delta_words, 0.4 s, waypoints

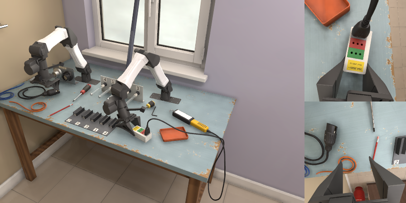R -563 737 1311, 0 100 3, 92 1 -39, 75. L -50 836 1037, 37 88 -30, -62 -1 -78, 50. Camera 853, 2 53 85, 100 -3 0

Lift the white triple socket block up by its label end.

R right 26 up 16 away 20 tipnear 4 ccw 7 tipleft 7 close 14 L left 3 up 18 away 8 tipaway 3 ccw 1 tipleft 2 close 10
